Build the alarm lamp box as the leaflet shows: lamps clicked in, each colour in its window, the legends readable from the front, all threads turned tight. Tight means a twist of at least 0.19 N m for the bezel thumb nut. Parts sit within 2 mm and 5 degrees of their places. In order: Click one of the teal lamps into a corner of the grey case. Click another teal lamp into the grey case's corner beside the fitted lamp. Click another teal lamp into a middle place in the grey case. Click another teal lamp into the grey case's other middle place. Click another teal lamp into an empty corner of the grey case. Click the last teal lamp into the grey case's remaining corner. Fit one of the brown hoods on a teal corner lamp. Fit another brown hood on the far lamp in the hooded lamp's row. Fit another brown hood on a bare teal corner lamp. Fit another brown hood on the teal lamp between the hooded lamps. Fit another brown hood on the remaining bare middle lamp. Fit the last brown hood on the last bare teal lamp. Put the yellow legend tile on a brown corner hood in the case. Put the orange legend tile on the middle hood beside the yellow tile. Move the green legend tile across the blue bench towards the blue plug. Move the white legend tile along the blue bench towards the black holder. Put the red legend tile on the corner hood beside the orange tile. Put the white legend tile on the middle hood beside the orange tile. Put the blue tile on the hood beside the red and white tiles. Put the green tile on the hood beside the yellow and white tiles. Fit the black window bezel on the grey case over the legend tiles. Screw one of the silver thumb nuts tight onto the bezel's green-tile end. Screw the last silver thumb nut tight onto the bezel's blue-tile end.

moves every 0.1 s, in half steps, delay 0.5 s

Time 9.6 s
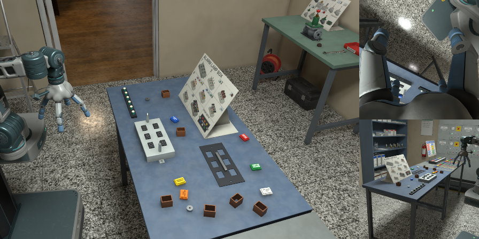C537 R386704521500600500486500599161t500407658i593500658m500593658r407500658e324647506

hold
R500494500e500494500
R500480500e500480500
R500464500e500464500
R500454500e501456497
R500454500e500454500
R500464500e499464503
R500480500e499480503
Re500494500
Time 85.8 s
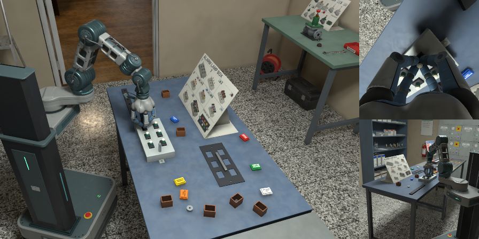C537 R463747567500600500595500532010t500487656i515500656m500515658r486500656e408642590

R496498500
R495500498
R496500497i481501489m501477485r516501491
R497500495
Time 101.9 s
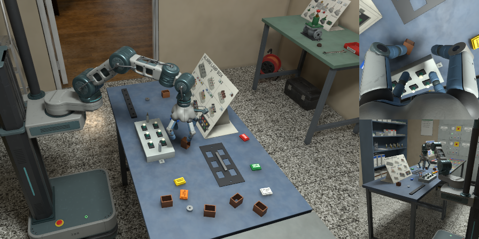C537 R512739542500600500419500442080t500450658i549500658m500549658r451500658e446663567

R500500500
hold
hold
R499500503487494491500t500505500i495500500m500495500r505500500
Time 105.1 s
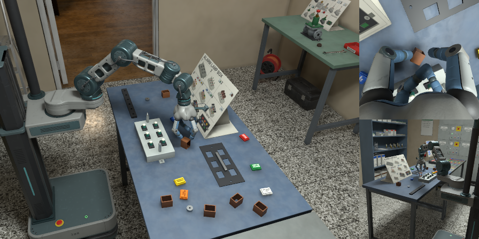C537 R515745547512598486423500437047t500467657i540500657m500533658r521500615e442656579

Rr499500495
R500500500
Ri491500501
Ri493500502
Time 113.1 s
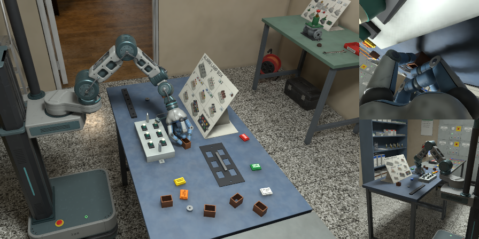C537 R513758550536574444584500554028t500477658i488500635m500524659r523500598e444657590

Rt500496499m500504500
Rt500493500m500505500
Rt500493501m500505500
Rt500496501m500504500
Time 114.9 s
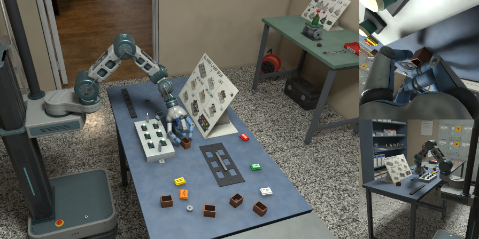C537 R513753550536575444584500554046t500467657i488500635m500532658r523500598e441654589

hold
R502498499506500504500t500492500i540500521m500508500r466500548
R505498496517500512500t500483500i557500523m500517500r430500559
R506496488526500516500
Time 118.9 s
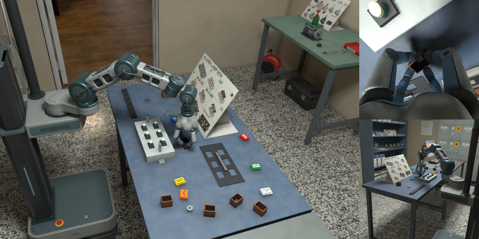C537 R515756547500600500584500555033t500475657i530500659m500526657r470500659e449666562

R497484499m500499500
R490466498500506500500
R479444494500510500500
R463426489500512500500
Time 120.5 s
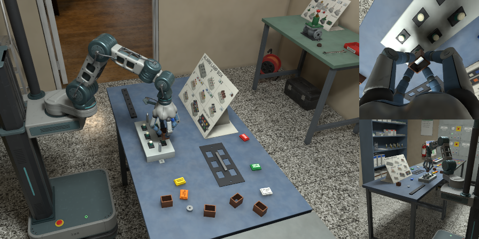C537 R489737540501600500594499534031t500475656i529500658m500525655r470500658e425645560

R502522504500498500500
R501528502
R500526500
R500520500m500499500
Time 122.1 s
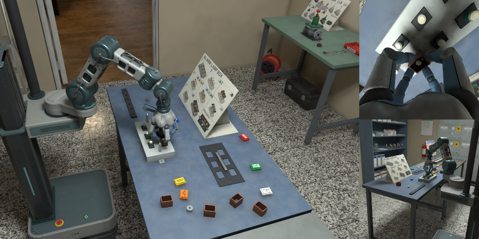C537 R488746540500600500595500532030t500475656i529500658m500524655r470500657e428647559

R500498500t500498500i502500500m500502500r498500500
R500496500t500495500i504500500m500504500r496500500
R499480503t500488501i511500500m500511501r490500500
R499464512t500476502i521500500m500524502r479500500
R499460545t500472502i526500500m500530502r474500500
R499466580r480500499
R501472602t500489500m500514500
R500476605m500506500
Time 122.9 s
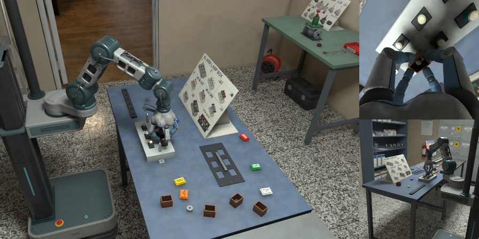C537 R488746540500600500595500532036t500472656i532500658m500527655r467500658e427646559

R498480606t500498500m500503500
R498484606
R499486607
R500490605500498500500
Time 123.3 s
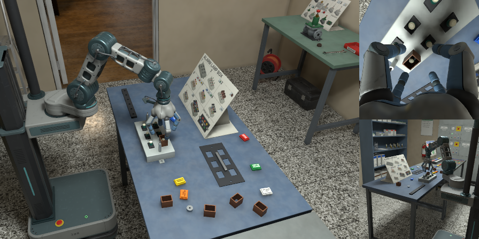C537 R488738551500600500595500532093t500443658i557500658m500555658r443500658e423643567

R499494607
R499498607
R499502607
R501506606
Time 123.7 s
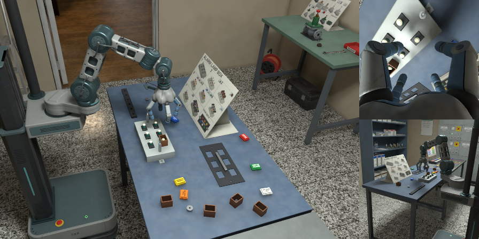C537 R488734574500600500595500532099t500441658i559500658m500559658r440500657e421641578

R499510607
R498514606
R500518605
R499522603
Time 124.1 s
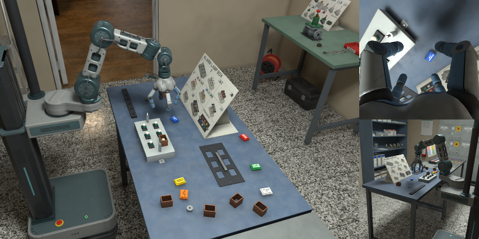C537 R487733596500600500594500533099t500441658i559500658m500559658r440500657e421641589

R499526603
R499530603
R500534600
R500538596
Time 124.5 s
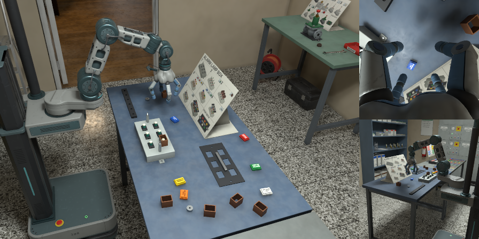C537 R487735619500600500594500533099t500441658i559500658m500559658r440500657e424642600

R498534579
R498528561
R501520539
R501514524
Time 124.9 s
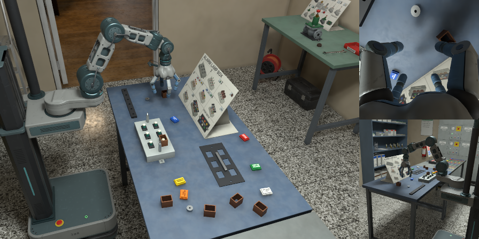C537 R486741641500600500594500533099t500441658i559500658m500559658r440500657e428647613

hold
R499502503500498500500
hold
R500500500
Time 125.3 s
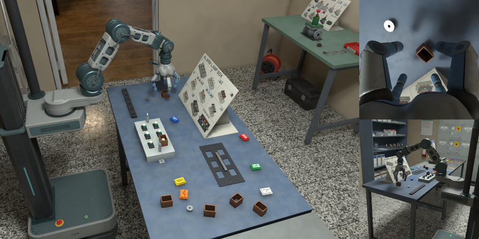C537 R486748656500600500594500533099t500441658i559500658m500559658r440500657e431652623

hold
R502504499t500511499i489500499m500488500r512500500
R502516499
R504526498t500512500i488500500m500488500r512500500
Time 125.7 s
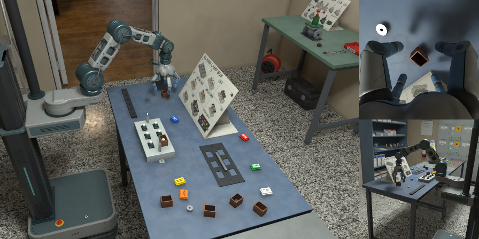C537 R486749659500600500594500534099t500441658i559500658m500559658r440500657e431652624

R502530499502500499500t500512500i488500500m500488500r512500500
R500526500t500511500i488500500m500488500r512500500
R500516500t500512500i488500500m500488500r512500500
Rt500512500i488500500m500487500r512500500
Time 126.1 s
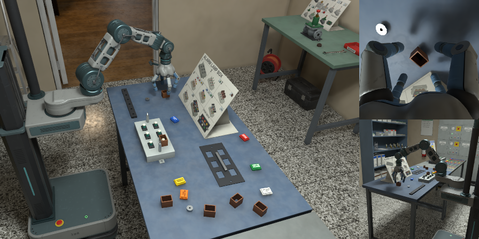C537 R486751659500600500594500534084t500449657i553500657m500552658r448500657e432653624

Rt500512500i488500500m500487500r512500500
Rt500512500i488500500m500487500r512500500
Rt500505500i488500500m500492500r512500500
Rt500502498i498500498m500495497r501500498
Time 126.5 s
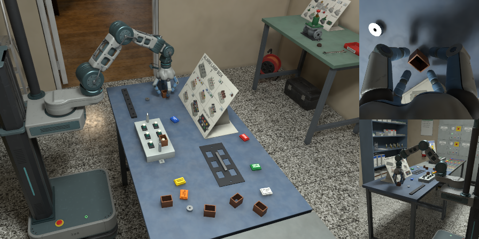C537 R486756659500600500594500534057t500462657i539500657m500538658r461500657e434655625

Rt500505496i498500497m500490494r502500497
R499496498m500490495
R499484494t500505498m500491496
R498470481m500492497
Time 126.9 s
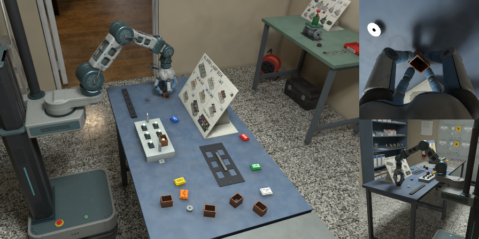C537 R486756659500600501594499534040t500471659i526500658m500530659r475500657e433654624

R497456461
R494444441500514500500
R491438427501540502500
R490440416499558503500
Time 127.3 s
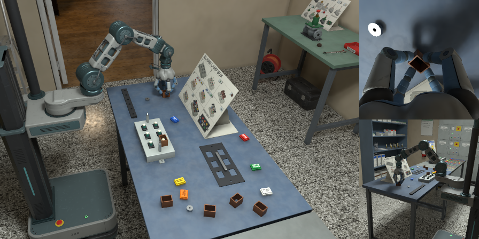C537 R486755658500600500594500534040t500471657i525500655m500529658r475500655e433654624

R490446411499562503500
R489452408498562501500e466474443
R489460403498562501500
R487468400501562502500
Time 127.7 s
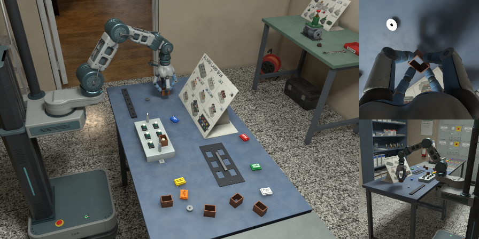C537 R485744647501600501598499521040t500471657i525500655m500530658r475500655e428647615

R489476399501562502500
R488484397498562501500
R489494394498562501500
R488502397499562503500
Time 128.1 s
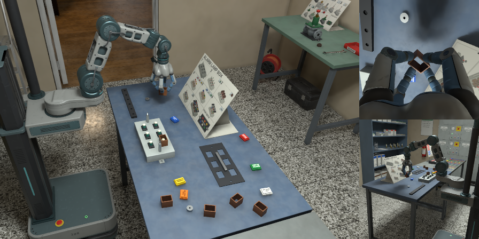C537 R483733627501600500597500476040t500471657i525500655m500530658r475500655e420641603

R488510397501562502500
R488518397500560500500
R489524399498558501500
R489526412498544501500
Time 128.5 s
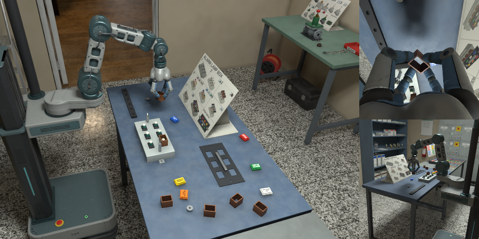C537 R481730605501600501576500435040t500471657i525500655m500530658r475500655e414638594

R492524433
R493516454
R497512470
R498508483500500500500
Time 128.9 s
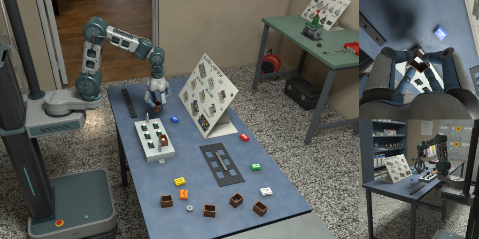C537 R478733584500600501541501409040t500471657i525500655m500530658r475500655e413638587

hold
Ri499499500r500499500
hold
hold
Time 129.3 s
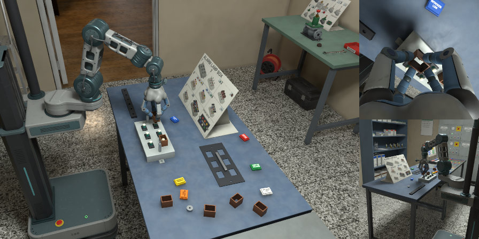C537 R477737573500600501533501405040t500471657i525500655m500530658r475500655e414638582

R501510502498500501500
R504522503
R504528503
R501526502
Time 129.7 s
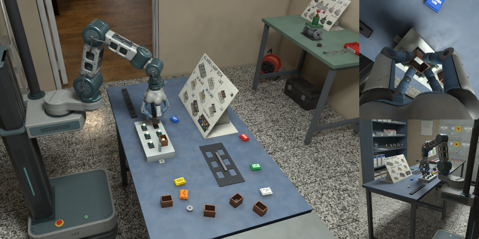C537 R477738572500600501532501405040t500471657i525500655m500530658r475500655e414638582

R500518500
R500512500
R500510500
R500510500
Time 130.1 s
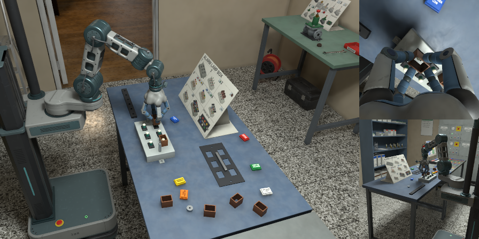C537 R478742572499600500532500405040t500471657i525500655m500530658r475500655e417639582

R500510500
R500508500
hold
hold
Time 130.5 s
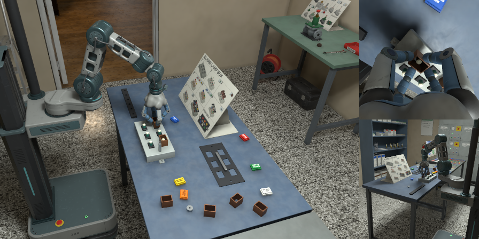C537 R478745572500600500532500405040t500471657i525500655m500529657r475500655e418640582

hold
Rt500503499m500496499
R500498500t500499500i501500500m500501500
Rt500498500i502500500m500502500r498500500
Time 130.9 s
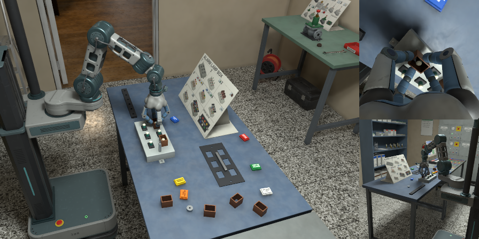C537 R478746572500600500532500405040t500471657i525500655m500530657r475500655e419640582

R500496500t500496500i505500500m500504500r495500500
R500480500t500489500i512500501m500510500r488500501
R501462493t500479500i524500502m500521500r476500502
R502454463500496500500t500475500i529500502m500525500r471500502
R499456429500494500500i523500501
R483466410500492500500
R465476406500492500500i506500500r494500500
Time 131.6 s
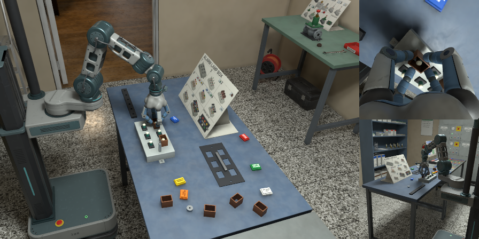C537 R477745572500600500532500405046t500468657i528500655m500533658r472500655e418640582

R452482410500492500500
R446486411500492500500
R442488413500492500500
R438490414498492501500
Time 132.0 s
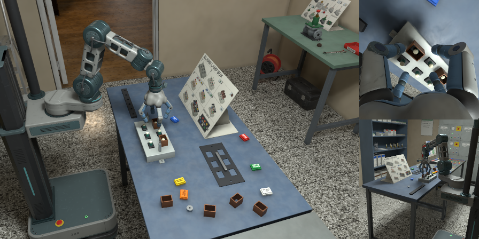C537 R477736562500600500535500406095t500442657i555500658m500557658r444500658e414638577

R437492417498492501500
R437492420501492502500
R434494419501492502500
R432494420498492501500e466498466
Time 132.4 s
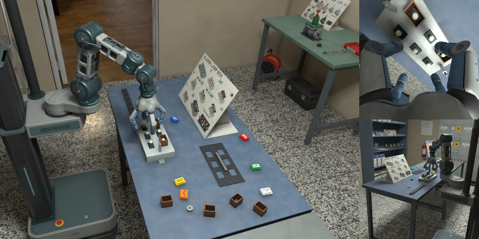C537 R467732543501600500541500409099t500441657i559500658m500559658r441500658e406637570

R429496423498492501500
R426496425500492500500
R425496428500492500500
R422496431498492501500
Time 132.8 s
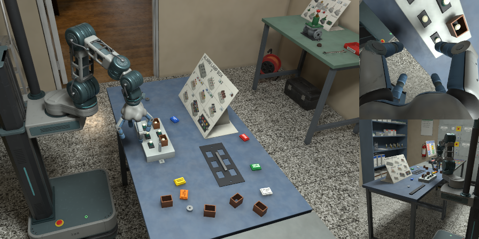C537 R454731525500600500547500412099t500441657i559500658m500559658r441500658e400637563

R417498438498492501500
R416498450501492502500
R428500471501492502500
R446500490500492500500
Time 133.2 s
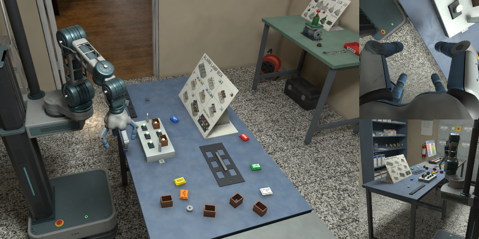C537 R439730509501600500552500415099t500441657i559500658m500559658r441500658e393636557

R471500501498496501500
R490500503
hold
hold
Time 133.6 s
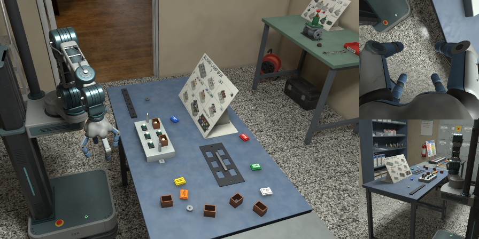C537 R422729497500600500558500418099t500441657i559500658m500559658r441500658e386636553

hold
B500500501
B500500506
B500500514
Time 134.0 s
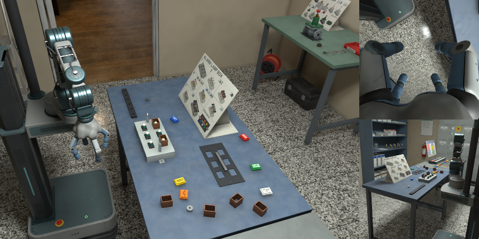C537 R417729496500600500560500420099t500441657i559500658m500559658r441500658e384636555

B500500523
R501500502 B500500530
B500500536
B500500542
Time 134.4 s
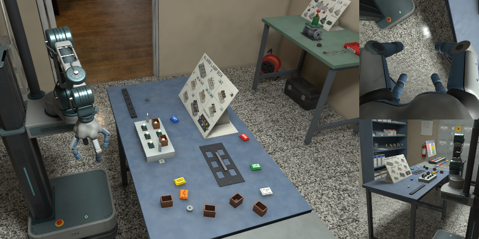C537 R417729497500600500560500420099t500441657i559500658m500559658r441500658e384636555

B500500548
R501500502 B500500554
B500500560
R501500502500498500500 B500500565
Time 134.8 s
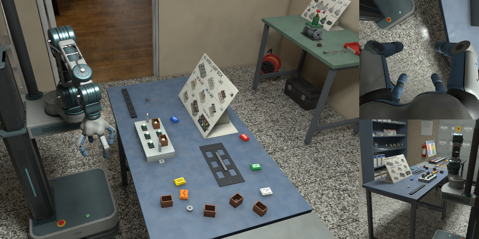C537 R424729504500600500567500426099t500441657i559500658m500559658r441500658e387636559

B500500568
B500500572
B500500576
B500500579
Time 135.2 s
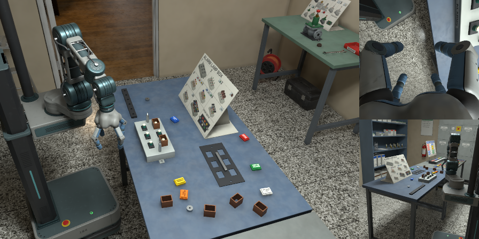C537 R436730519500600500578500438099t500441657i559500658m500559658r441500658e390636567

B500500580
B500500582
B500500583
B500500582
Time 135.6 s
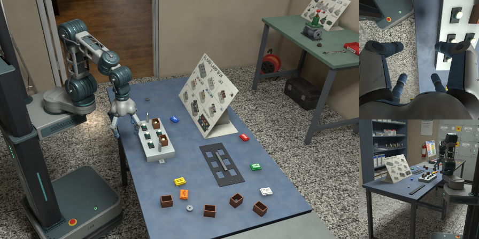C537 R448730541500600500590500457099t500441657i559500658m500559658r441500658e392636578

B500500581
B500500580
B500500579
B500500576
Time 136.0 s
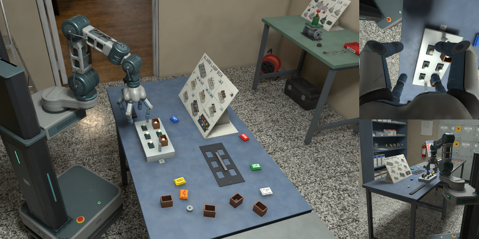C537 R455730570500600500598500481099t500441657i559500658m500559658r441500658e392636591

B500500572
B500500567
B500500563
B500500558
